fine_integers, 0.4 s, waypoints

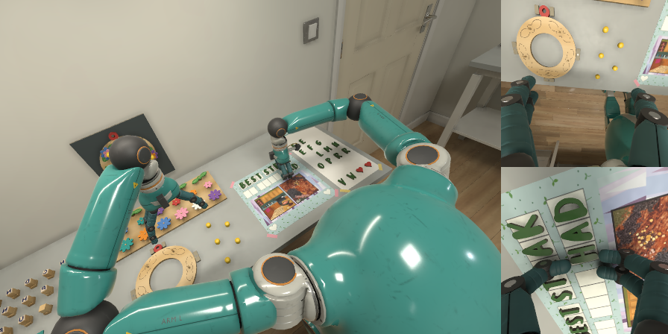R 508 -98 2, -1 -1 -100, -96 26 1, 32, tips 0 -26 129, 12 25 131, -12 23 130. L 385 339 235, 0 -1 -100, 0 -100 1, 126, tips 0 75 145, 12 -74 147, -12 -74 147. Base. Camera -43 298 717, 66 -30 -69, -55 -82 -17
50759,-9843,157,18994,-24852,-11,3221,0,-2565,12924,1151,2482,13057,-1152,2250,12983,38490,33867,23509,31337,-7,-38,12610,0,7514,14544,1151,-7404,14655,-1151,-7404,14655,0,0,0

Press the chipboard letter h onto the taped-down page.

50039,-9941,705,18990,-24852,-19,3348,0,-2691,12953,1151,2522,13049,-1152,2321,12975,38504,33861,23506,31337,-9,-39,12610,0,7514,14544,1152,-7404,14655,-1152,-7404,14655,-1,-17,0
